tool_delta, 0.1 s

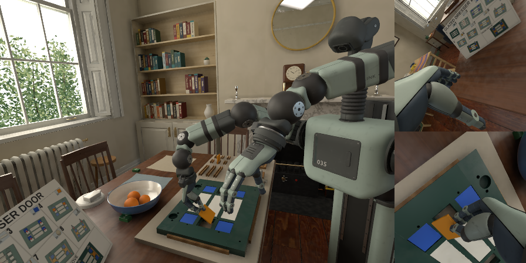R -8 447 672, 70 69 -21, -60 71 36, 0, tips 13 34 103, 20 44 105, 6 45 105, -8 36 47. L 85 236 392, 0 100 0, 90 0 44, 81, tips 13 10 103, 18 -89 104, 3 -89 105, -11 -90 102. Base. Camera 539, -1 23 97, 100 6 0

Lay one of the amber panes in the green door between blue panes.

R500501501499500500500t507539471i495478487m497480486r500500500 L500500500500500500500 B500500500
